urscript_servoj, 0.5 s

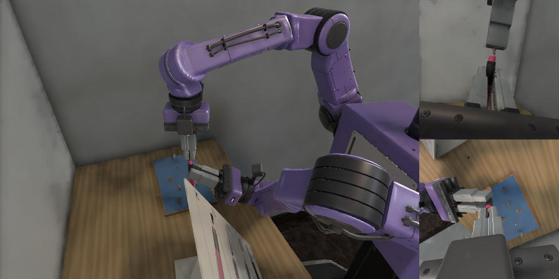R joints 155 -8 15 75 29 -95 -35, 534 -98 230, 0 0 -100, 99 -15 0, 4. L joints 117 -13 47 103 -126 -134 8, 527 -95 172, 90 -14 42, -15 -99 0, 12. Torso joints 590. Base. Camera 536 384 585, -9 -83 -55, -99 11 -1
servoj([2.7085, -0.1439, 0.2672, 1.3077, 0.5130, -1.6560, -0.6186]) # right
rq_move(245) # right
servoj([2.0399, -0.2287, 0.8178, 1.7975, -2.1923, -2.3323, 0.1352]) # left
rq_move(222) # left
set_torso([0.590])
set_base([0.000, 0.000, 0.0000])

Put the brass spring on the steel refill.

servoj([2.7087, -0.1428, 0.2672, 1.3061, 0.5135, -1.6591, -0.6176]) # right
rq_move(210) # right
rq_move(254) # left
set_base([0.000, 0.000, 0.0001])
